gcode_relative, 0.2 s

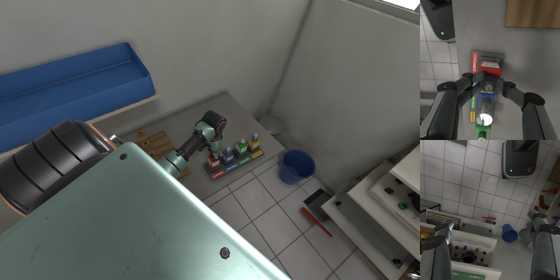R 375 -404 368, 0 0 -100, 0 100 0, 126, tips 0 -75 146, 12 74 147, -12 74 147. L 444 307 142, 0 -1 -100, 31 95 -1, 19, tips 0 18 145, 12 -17 146, -12 -19 147. Base. Head 40 55. Camera 108 45 875, 44 37 -82, 64 -77 0

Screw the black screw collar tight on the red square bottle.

T2 G91 G1 X0.1 Y0.0 Z0.4 A0.1 B-0.1 C-3.5 S4.7
